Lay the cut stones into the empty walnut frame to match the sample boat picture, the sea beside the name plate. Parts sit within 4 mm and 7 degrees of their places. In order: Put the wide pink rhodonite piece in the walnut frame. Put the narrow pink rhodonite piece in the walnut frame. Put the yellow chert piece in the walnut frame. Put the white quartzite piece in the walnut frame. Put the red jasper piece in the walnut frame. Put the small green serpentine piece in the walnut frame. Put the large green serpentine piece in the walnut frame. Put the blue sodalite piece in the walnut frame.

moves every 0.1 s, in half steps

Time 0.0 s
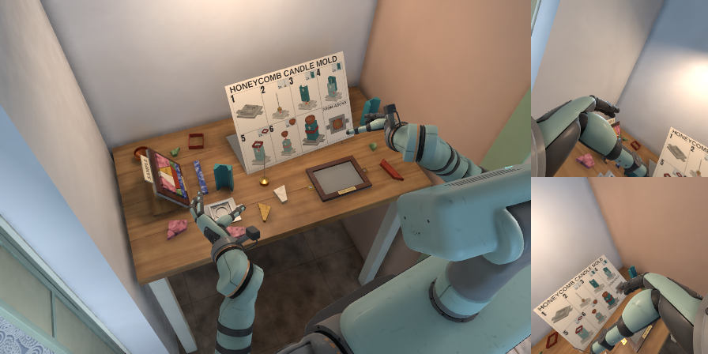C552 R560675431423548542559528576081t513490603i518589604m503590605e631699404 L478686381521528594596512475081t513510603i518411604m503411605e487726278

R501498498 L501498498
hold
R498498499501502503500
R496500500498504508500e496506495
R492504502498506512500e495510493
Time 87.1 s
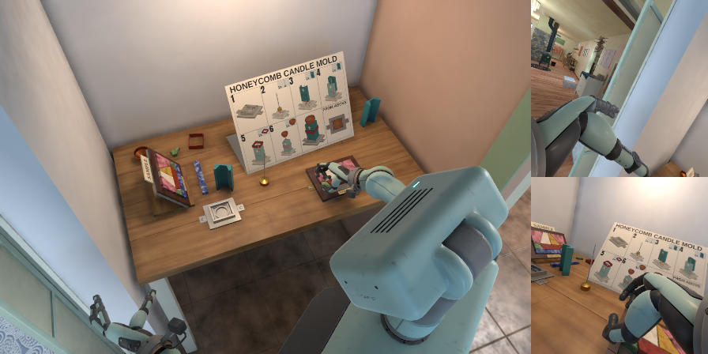C552 R544748442441581502461470587016t514520591i514559592m505537562e627715365 L437686326478528594597512519081t513510603i518411604m503411605e490726238

R440472401490482518500
R439474400490482518500
R437476399489484517500
R437478399489484517500e482518458
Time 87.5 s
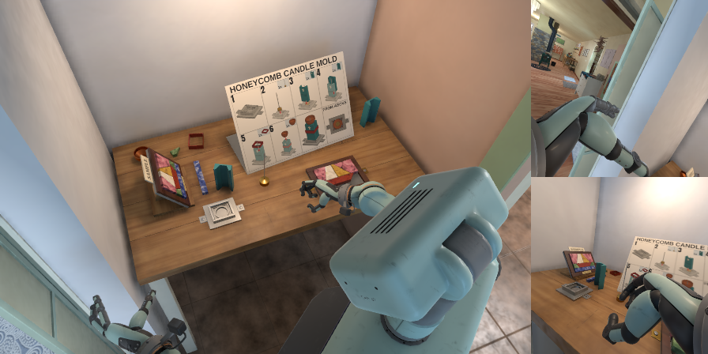C552 R529741417432572487454472584016t514520591i514559592m505537562e626717357 L437686326478528594597512519081t513510603i518411604m503411605e490726238

R438478397490482515500e478518458
R436478396490482515500
R435478398490484515500
R437478399488484514500
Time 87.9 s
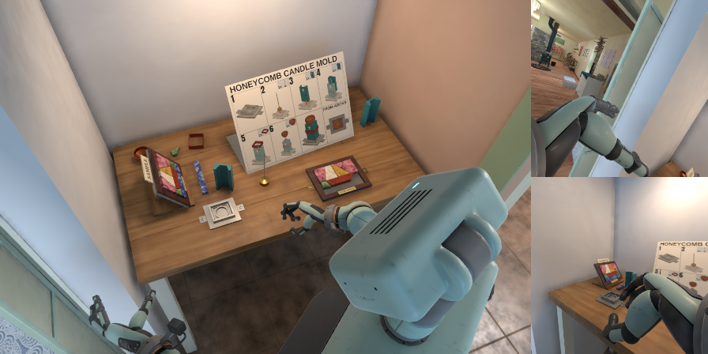C552 R516737395427563474447472580016t514520591i514559592m505537562e620721347 L437686326478528594597512519081t513510603i518411604m503411605e490726238

R439478400488482514500e479510479
R439478403488482514500e487506499
R444480410488484514500e487506507
R453482424489486512500e487508511
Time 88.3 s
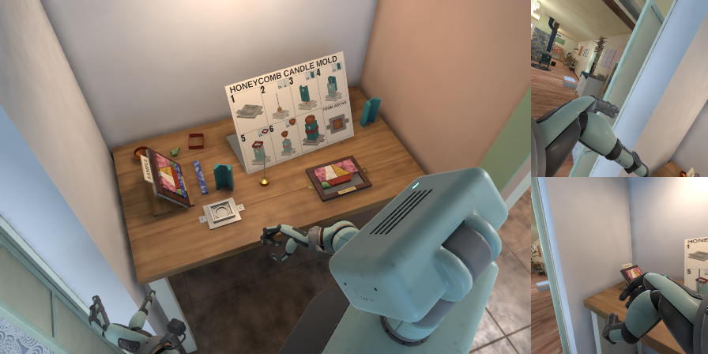C552 R504733376425554461441473576016t514520591i514559592m505537562e616723343 L437686326478528594597512519081t513510603i518411604m503411605e490726238

R462486440491488511500e487508516
R472490455493490508500e489506512
R483492472494492506500e492504510
R493496487e496502507
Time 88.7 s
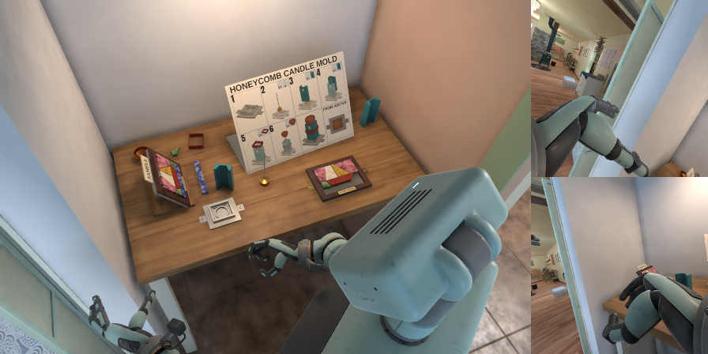C552 R496730363425546452437473573016t514520591i514559592m505537562e613724345 L437686326478528594597512519081t513510603i518411604m503411605e490726238

Re500502504
hold
hold
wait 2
R499498502
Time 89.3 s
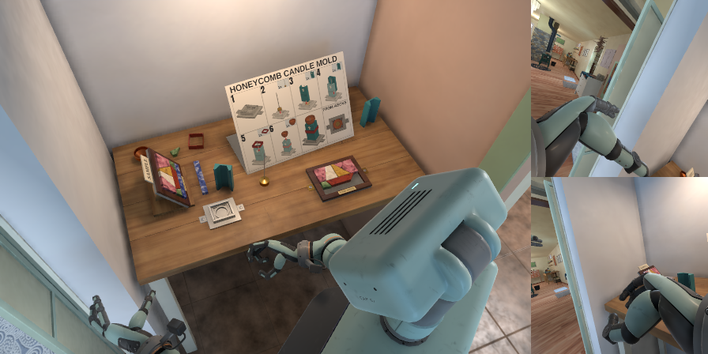C552 R496730362425545451437474573016t514520591i514559592m505537562e613724345 L437686326478528594597512519081t513510603i518411604m503411605e490726238

hold
hold
hold
B500499498
B502498493
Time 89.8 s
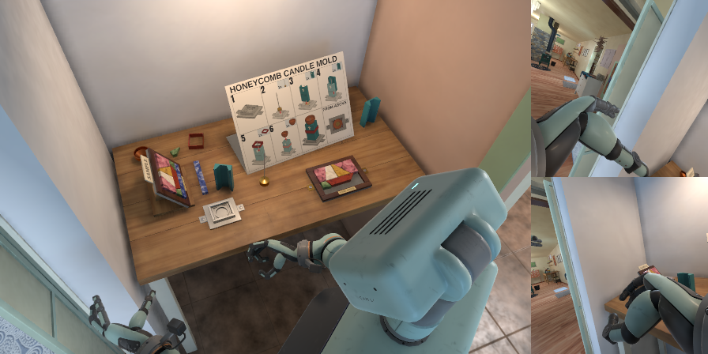C552 R496730363425545452437473573016t514520591i514559592m505537562e613725346 L437686326478528594597512519081t513510603i518411604m503411605e490726238

B504496484
B506493476
B508490468
B509487460
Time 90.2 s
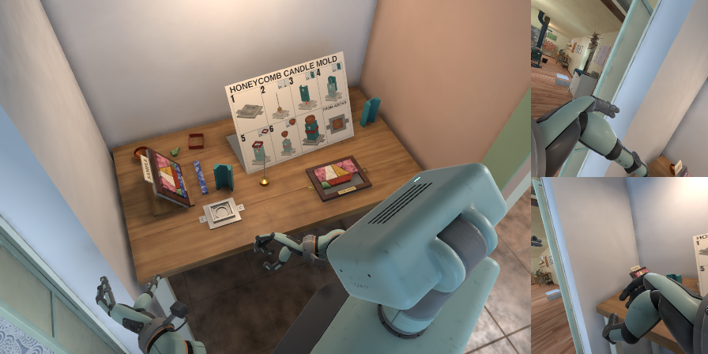C552 R500730370422545457442473577016t514520591i514559592m505537562e616725345 L438686337485527595599512512081t513510603i518411604m503411605e485726246

B511485452
R503498504 B513483446
B514481440
B515479434
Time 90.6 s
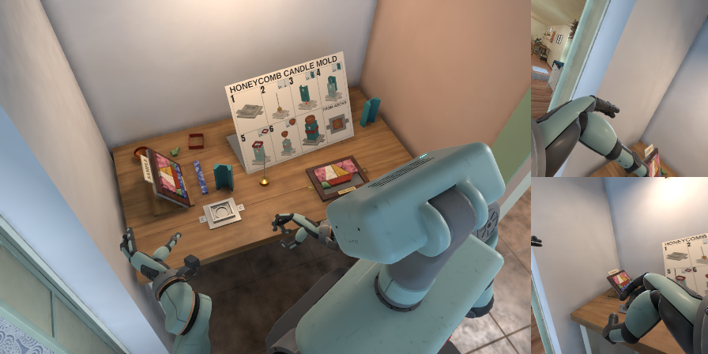C552 R512730386416545470455473585016t514520591i514559592m505537562e622725343 L446686364500527596599512496081t513510603i518411604m503411605e477726267

B516478429
B516477426
B517475423
B518474420
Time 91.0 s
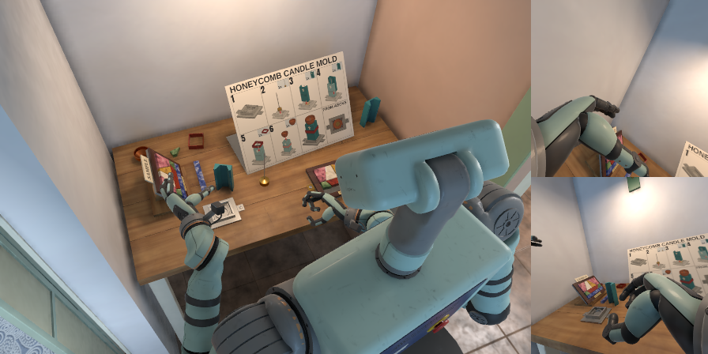C552 R532730405411545490476474593016t514520591i514559592m505537562e630725338 L463686399522527594596511474081t513510603i518411604m503411605e472726296

B518474419
B518474418
B518474418
B518475420
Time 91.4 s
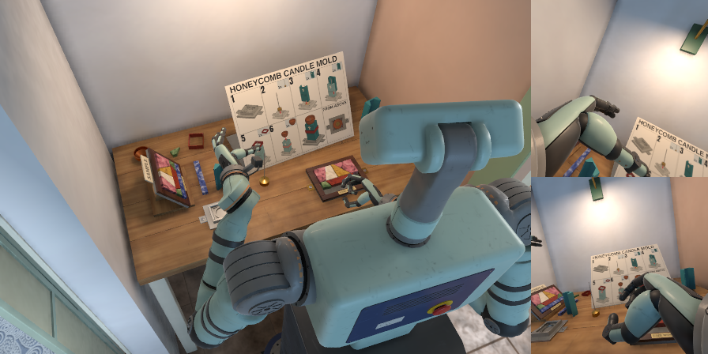C552 R559730421412545512500474596016t514520591i514559592m505537562e637725331 L491686431545528585586512451081t513510603i518411604m503411605e473726330

B517476422
B516476425
B516477429
B515479434
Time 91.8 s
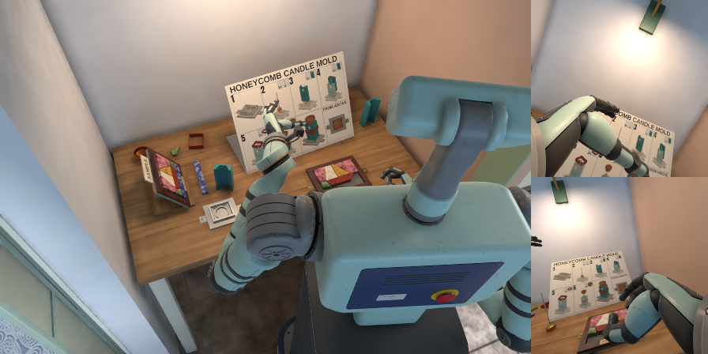C552 R587730428417545532522474594016t514520591i514559592m505537562e642725323 L523686454563528573573512433081t513510603i518411604m503411605e482726360

B514481439
B513483445
B511485451
B509487458
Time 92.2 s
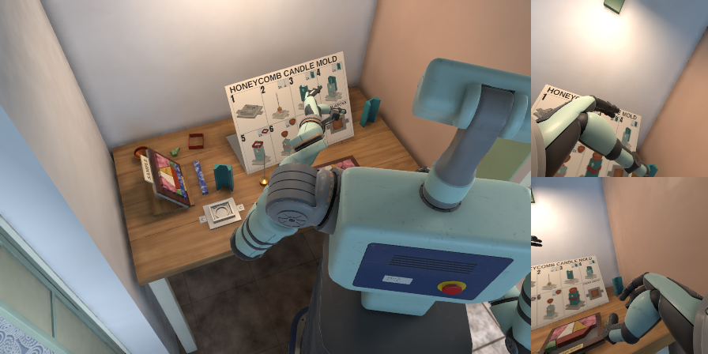C552 R609730429423545546538474589016t514520591i514559592m505537562e645725317 L550686467574528561560512421081t513510603i518411604m503411605e494726380

B508490466
B507492474
B504494482
B502497491
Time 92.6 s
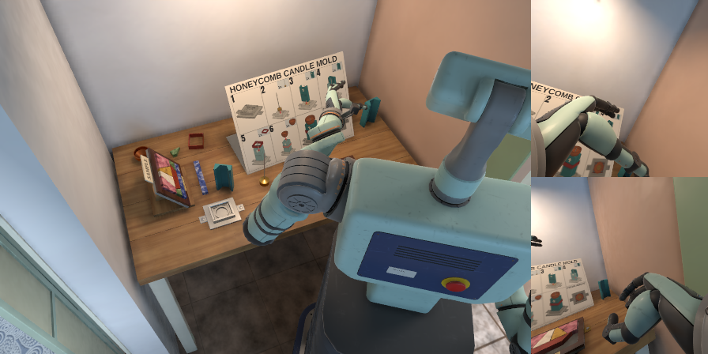C552 R619730429428545552545474585016t514520591i514559592m505537562e646725313 L563686471579528554553512416081t513510603i518411604m503411605e500726389

hold
hold
hold
hold
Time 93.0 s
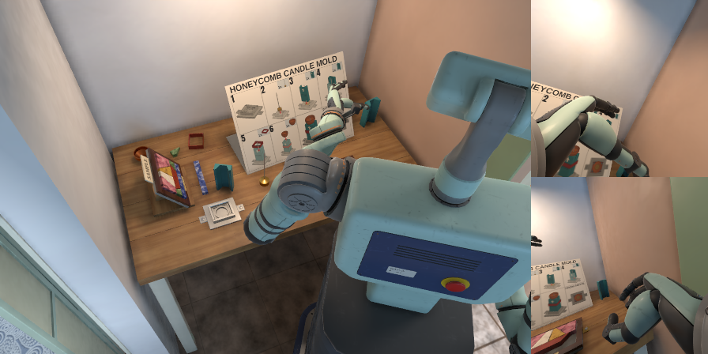C552 R619730428428545552545473585016t514520591i514559592m505537562e646725313 L564686470580527554553512416081t513510603i518411604m503411605e501726390

hold
hold
Lm500501500
Li498500500m500513500
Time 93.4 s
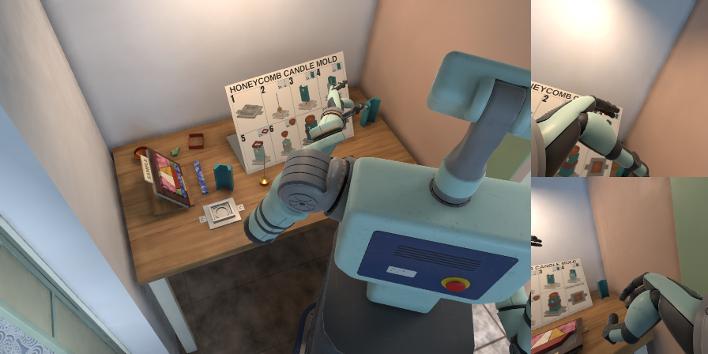C552 R619730428428545552545474585016t514520591i514559592m505537562e645725313 L564686470579528554553512416081t513510603i518411604m503411605e500726389

Li497500500m500540488
Li496500500m501547471
Li496500500m502538460
Li498500500m502518467
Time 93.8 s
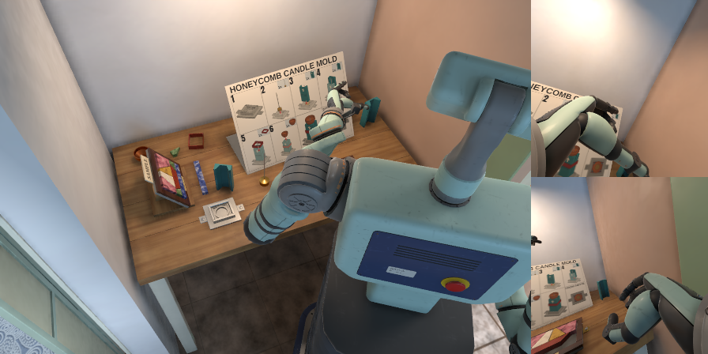C552 R619730428428545552545474585016t514520591i514559592m505537562e645725313 L564686470579528554553512416063t513510603i514411604m504458580e500726389

hold
Lm500501494
hold
L491504504496502503500t500495501i500505501
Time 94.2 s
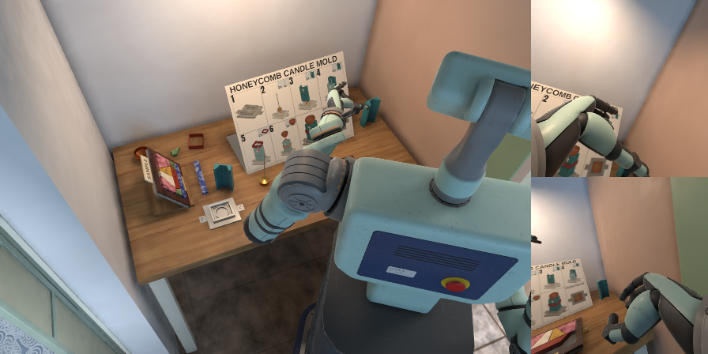C552 R619730428428545552545474585016t514520591i514559592m505537562e645725313 L564686470579528554553512416061t513511603i513411604m505463563e500726389

L473514512493508508500t500489501i500511501
L450524516488512514500t500488501i500511501
L430528516482512520500t500487500i500512500
L412532511478510527500t500488500i500513500e387428502
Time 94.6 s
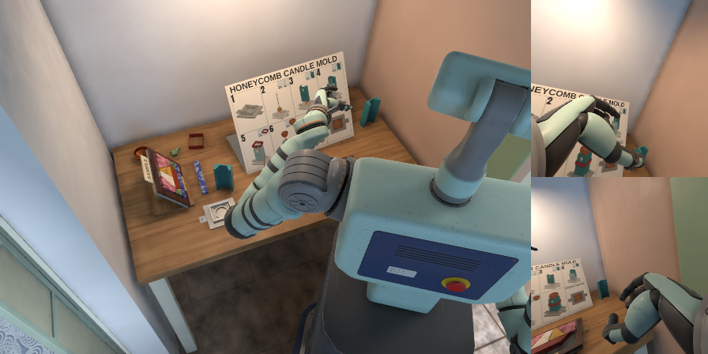C552 R619730428428545552545474585016t514520591i514559592m505537562e646725313 L556690473580537547547509412045t513500605i513422605m505463563e486719390

L400532504476508535500t500488500i500512500e383410493
L394530501476506539500t500488500i500512500m500500499e396402486
L393530500475504541500t500499500i500501500
L394530498473504540500t500499500i500503500
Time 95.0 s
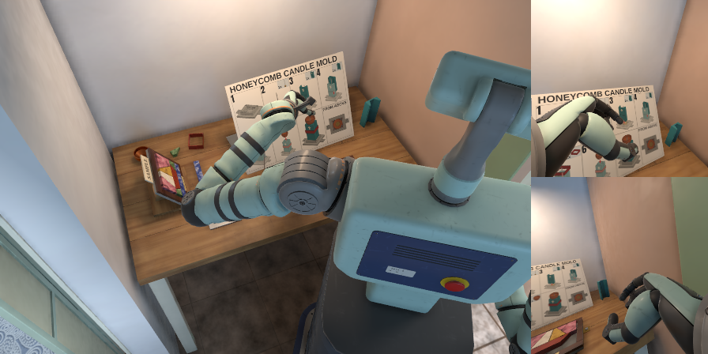C552 R619730428428545552545473585016t514520591i514559592m505537562e646724313 L530700473567567531539504408023t513486605i513437605m505463562e463699387

L395530499473506540500t501484497i501517496m500500498
L396532502475506541500t500499500i499500500m500500501
L395534504476506544500t500501500m500500501
L397534505476508544500e478438499
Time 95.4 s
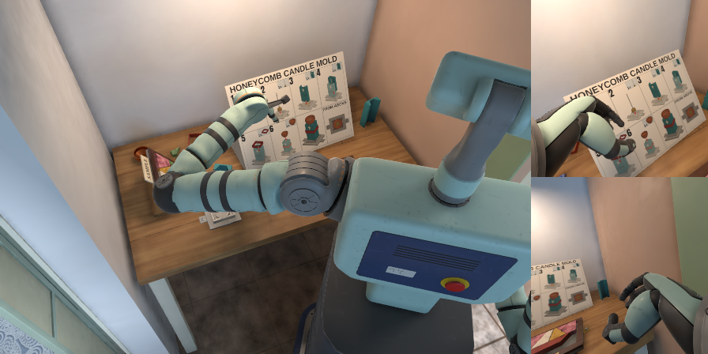C552 R619730428428545552545473585016t514520591i514559592m505537562e646724313 L506708473544589514535497406018t513482604i513440605m505463562e452679384

L399534506475508541500i500495500e485448506
L399534506476508544500e491452513
L398536508478510545500e497464519
L399538509478512545500
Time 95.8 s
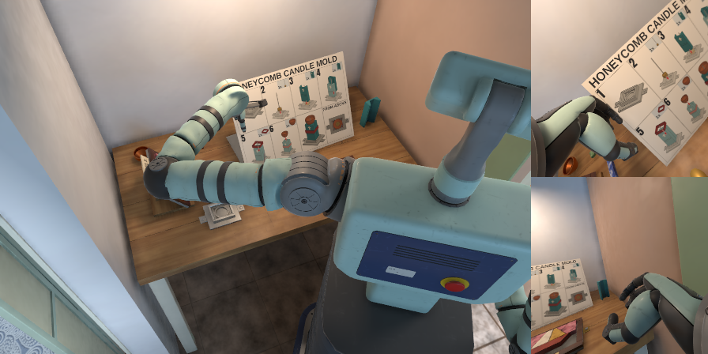C552 R619730428428545552545473585016t514520591i514559592m505537562e646724313 L481717473514599494530490405024t513486604i513435605m505463562e450670386

L400540511478512545500
L401544514478512545500
L402546517480510544500
L406550521484508541500
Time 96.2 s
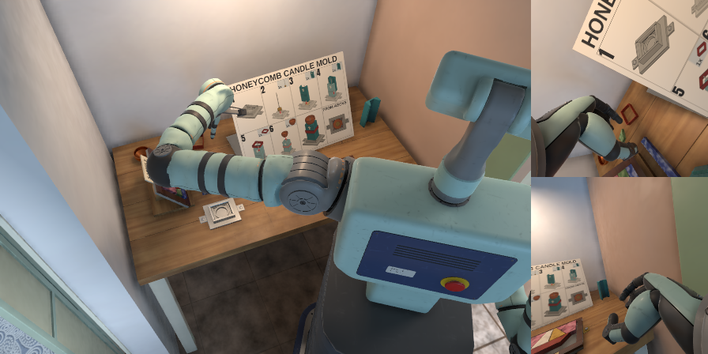C552 R619730428428545552545473585016t514520591i514559592m505537562e646724313 L461726475485597479526483405024t513486604i513435605m505463562e452669393

L409556525485504540500
L416562529491494534500
L423568535499480522500
L437568536510474515500
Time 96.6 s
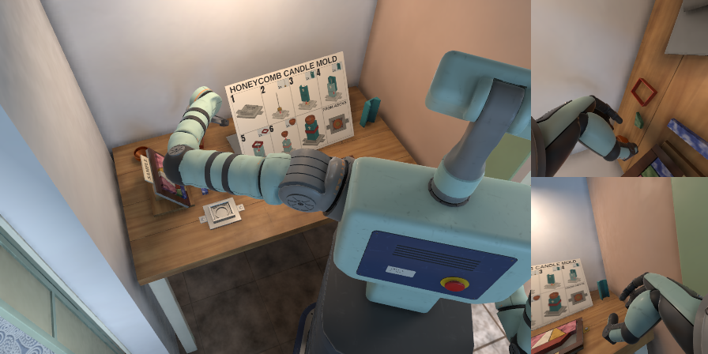C552 R619730428428545552545473585016t514520591i514559592m505537562e646724313 L437741481463587468535481408024t513486604i513435605m505463562e458680402

L450560529518478510500
L462548520521484507500
L472536514519490506500
L484522507513496505500
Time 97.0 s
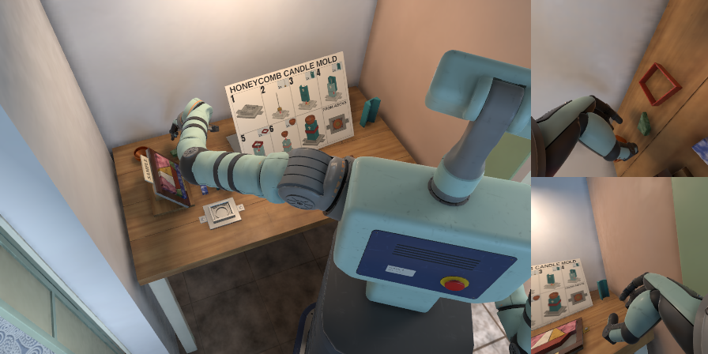C552 R619730429428545552545474585016t514520591i514559592m505537562e646724313 L428751486463589472548492412024t513486604i513435605m505463562e464687408

L496508503
hold
L504498502502500501500
hold
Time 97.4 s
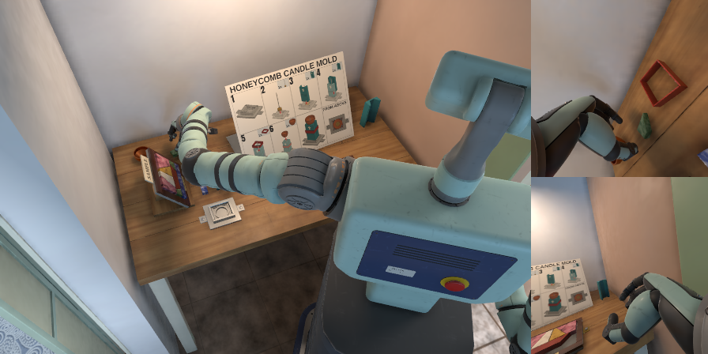C552 R619730428428545552545474585016t514520591i514559592m505537562e646724313 L426753487462589475549497413024t513486604i513435605m505463562e465688408

L504498500
L501510498502498501500
L496528500502494501500
L493538501502494501500
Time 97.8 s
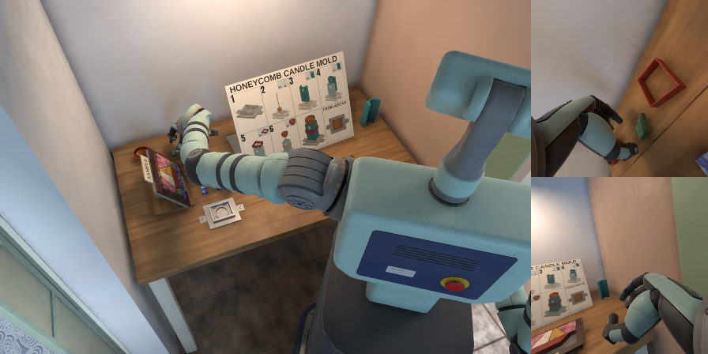C552 R619730428428545552545473585016t514520591i514559592m505537562e646724313 L425757487462589475551497414024t513486604i513435605m505463562e467690410

L495536502502496501500
L497528501t500498500i500501500
L500520500t500493500i500506500m500500499
L503510499502500501500t500498500i500501500m500501500
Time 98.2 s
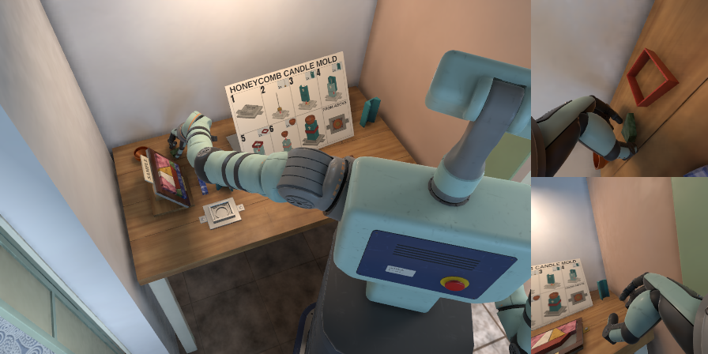C552 R619730429428545552545474585016t514520591i514559592m505537562e646724313 L424764487462589475552498415024t513485604i513435605m505463562e471693413

Lt500494499i500506499m500500499
Lt500502500i500499500m500500501
L501496498
Lt500497501i500503501
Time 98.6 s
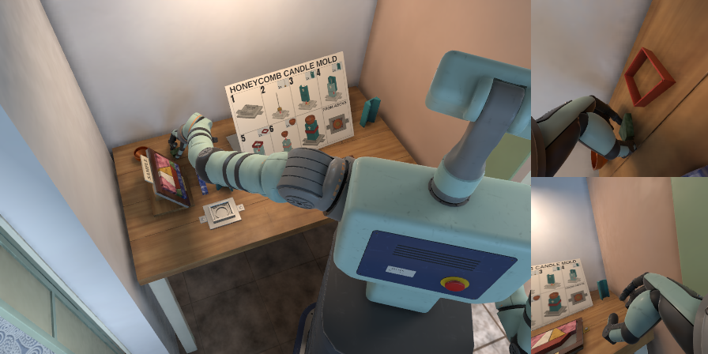C552 R619730428428545552545474585016t514520591i514559592m505537562e646724313 L424765487462589475552499415019t513482604i513438605m505464562e472694414

Lt500496500i500503500
Lt500495500i500504500
Lt500495500i500505500
Lt500496500
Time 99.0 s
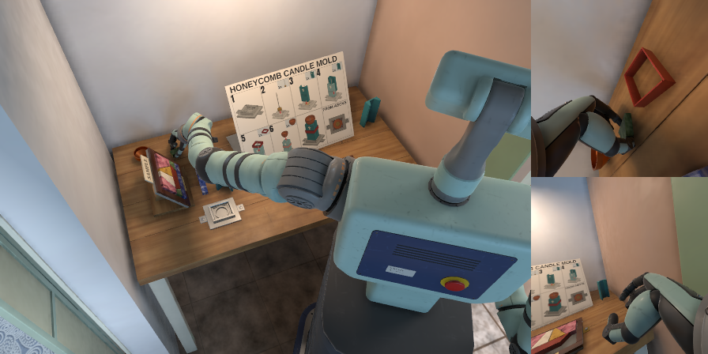C552 R619730428428545552545474585016t514520591i514559592m505537562e646724313 L424765487462589475552499415012t513477605i513442605m505464563e472694414

Lt500496500i500504500
Lt500499499i500502499
Lt500494498i501507498m500500498
Lt501489497i502512497m500500497
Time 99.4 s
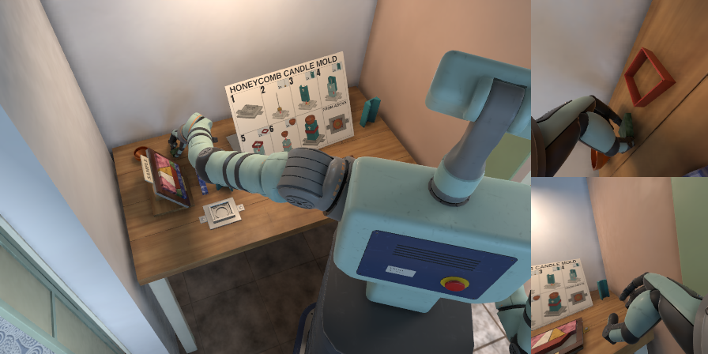C552 R619730428428545552545474585016t514520591i514559592m505537562e646724313 L424765487462589475552499415010t513476604i513444605m505463562e472694414

Lt501486496i502513496
Lm500500497
Lm500500497
hold
Lm500500497
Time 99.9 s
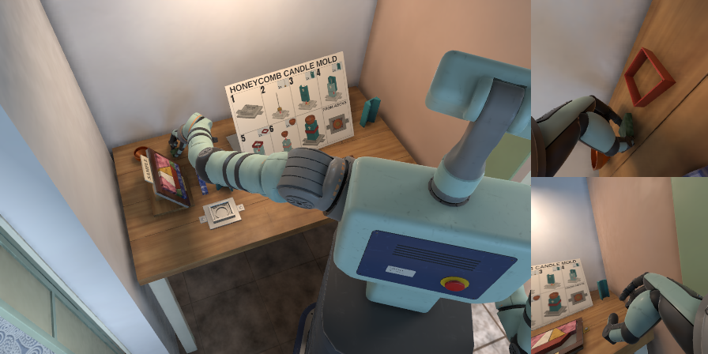C552 R619730428428545552545474585016t514520591i514559592m505537562e646724313 L424765487462589475552499415009t513476604i514445605m505463557e472694414

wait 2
Lm500500498
L504494497
L504492497
Lm500499498
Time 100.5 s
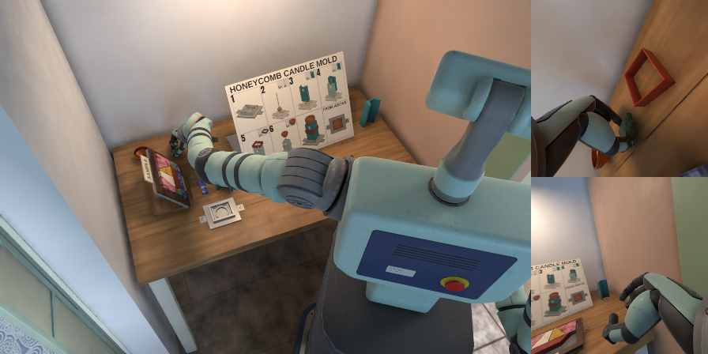C552 R619730428428545552545474585016t514520591i514559592m505537562e646724313 L424764487462589475552499415009t513476604i514445605m505463554e471694413

hold
hold
L507474504493500496500
L514452508485502490500
L536436501480510482500
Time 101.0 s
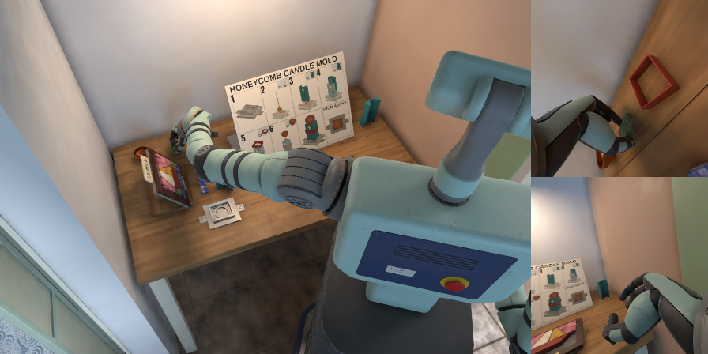C552 R619730428428545552545474585016t514520591i514559592m505537562e646724313 L426760488465589471552492415009t513476604i514445605m505462553e470691414

L555422491480518478500
L567410478484530480500
L573402467488540484500
L576400457496546486500
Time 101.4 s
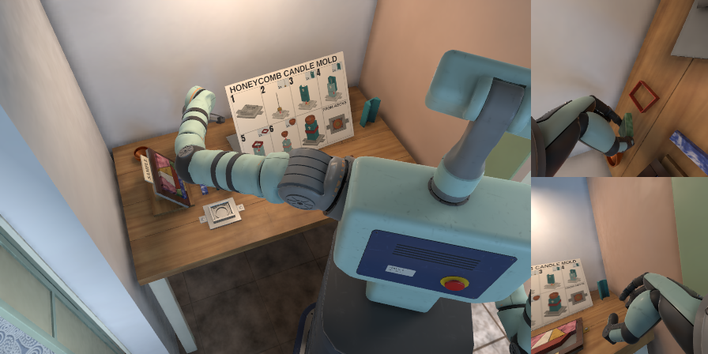C552 R619730429428545552545474585016t514520591i514559592m505537562e646724313 L439742484470590468530477408009t513476604i514445605m505462553e460683404

L577406451502550488500
L583418445507552488500
L586432443510552490500
L590450440513552489500
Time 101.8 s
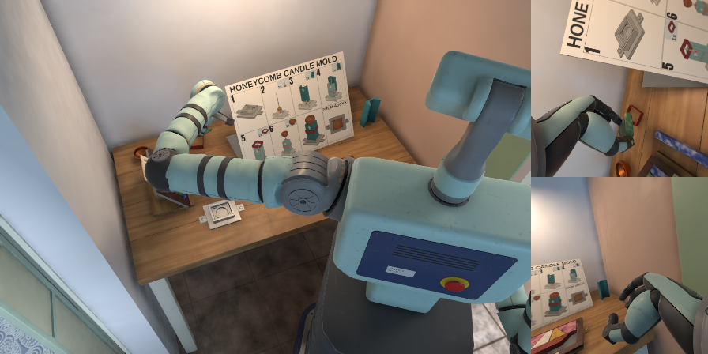C552 R619730428428545552545473585016t514520591i514559592m505537562e646724313 L457724474467593486491482402009t513476604i514445605m505462553e450667388

L591464438512552486500e486492422
L592474437512552486500e494518424
L593482435514552487500e501528428
L595490436513552489500e504528431
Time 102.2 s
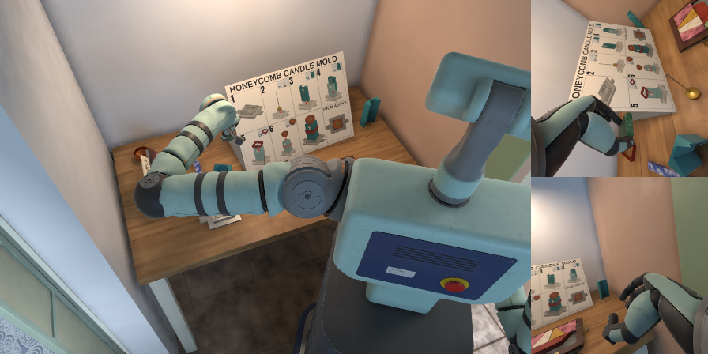C552 R619730428428545552545474585016t514520591i514559592m505537562e645725313 L474719463472596505457493410009t513476604i514445605m505462553e449669371

L597502435511552488500e509530443
L600514434510552485500t503487496i501512497e512532449
L599524436510552485500e515536456
L599540440510552490500e516542468
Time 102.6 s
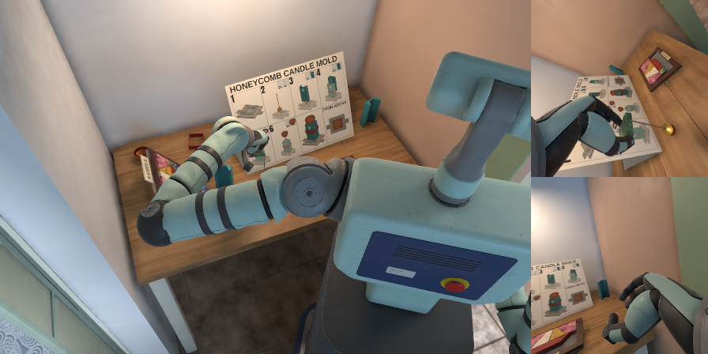C552 R619730428428545552545473585016t514520591i514559592m505537562e646724313 L498721447488596525423507437009t514475604i513445605m505462553e451676359

L597556444511550492500e519548478
L591572452512544495500e524556486
L583582461510538499500e532566492
L570592472511530506500t500488496i502513496e540574494
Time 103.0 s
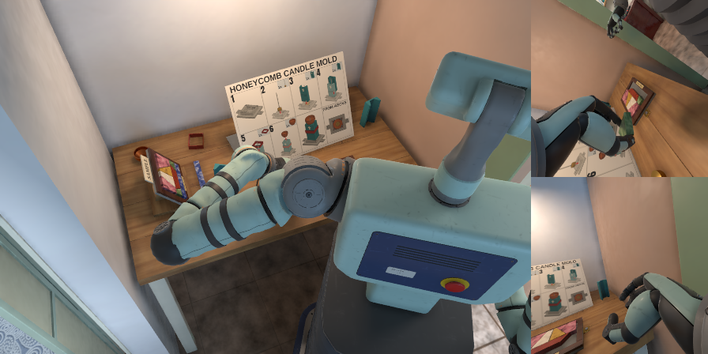C552 R619730428428545552545473585016t514520591i514559592m505537562e645724313 L518737437500594535407513466009t515475604i513444605m505462553e457689356

L558596482511522513500e547576494
L550584489509514516500e551572494
L544566495508510518500
L532550495507508516500
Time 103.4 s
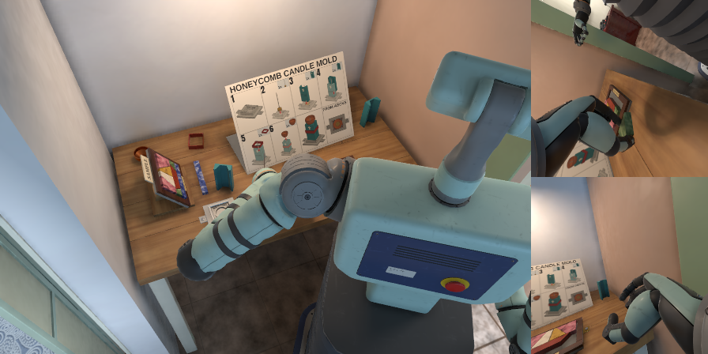C552 R619730428428545552545473585016t514520591i514559592m505537562e645724313 L528756435494590542402504479009t514475604i513445605m505462553e468704355

L522534498505504512500
L512524500
L503518499
L500512500
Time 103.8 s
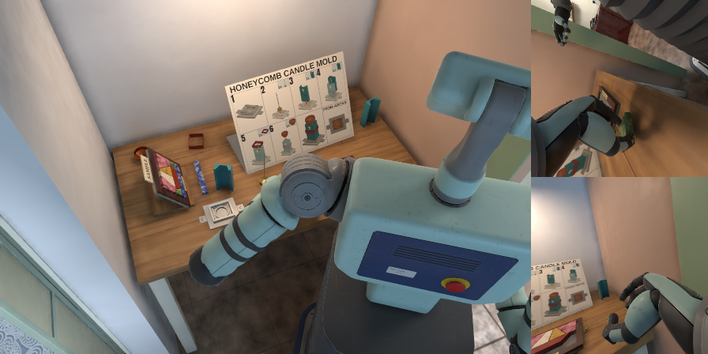C552 R619730428428545552545473585016t514520591i514559592m505537562e646724313 L531762435490589544402499481009t514475604i513445605m505462553e472709354

L500508500t499491498i501510498
Lt500497499i501503499
Lt500501500i500499500
L502498501t501501500i500499500
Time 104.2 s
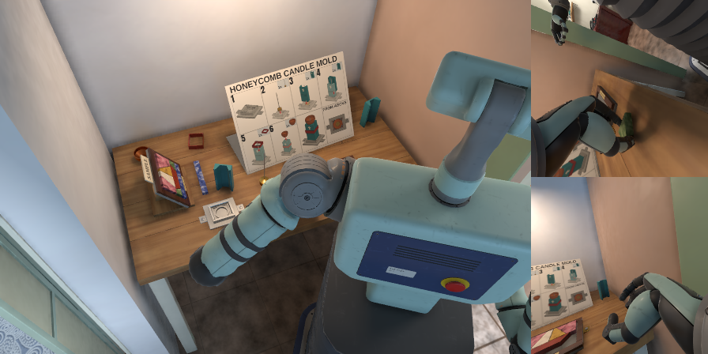C552 R619730428428545552545473585016t514520591i514559592m505537562e646724313 L531764434490589544402499481011t514476604i513444605m505462553e472709354

Lt501502500i500498500
Lt500502500i500498500
Lt500506500i500495500m500500501
Lt499506500m500501505
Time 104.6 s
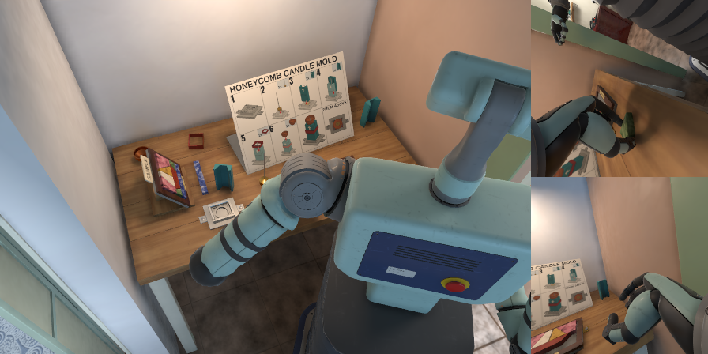C552 R619730428428545552545473585016t514520591i514559592m505537562e646724313 L531764434490589544402499481015t514479604i513441605m505462553e472709354

Lm500502506
Lt499503500m500501506
Lm500500505
hold
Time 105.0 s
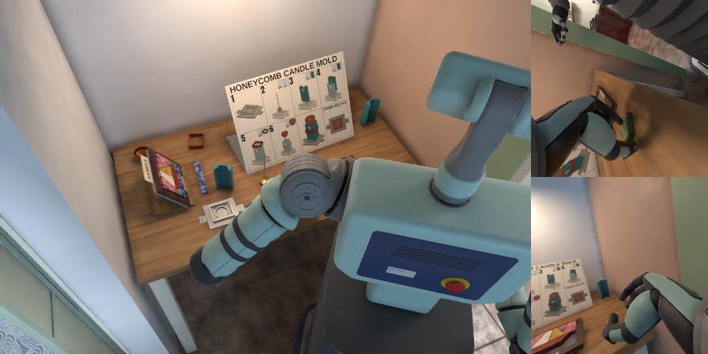C552 R619730428428545552545473585016t514520591i514559592m505537562e646724313 L531764434490589544402499481020t514484604i513438605m505464560e472709354

Lm500500503
hold
Lm500500501
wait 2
L501498503
hold
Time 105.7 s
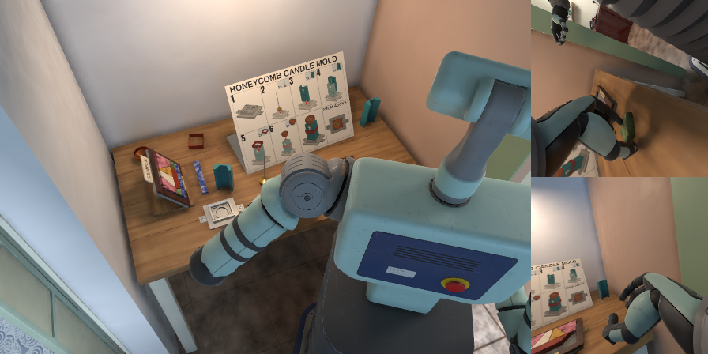C552 R619730428428545552545473585016t514520591i514559592m505537562e646724313 L531764435490589544402499481021t513484604i513437605m505464562e472709354

hold
hold
R488500509497492494500t499495500i499506500 L502478501
R470502518494482485500t499494500i499507500 L501456503
R455504523493474480500 L500442512492498498500e485492519
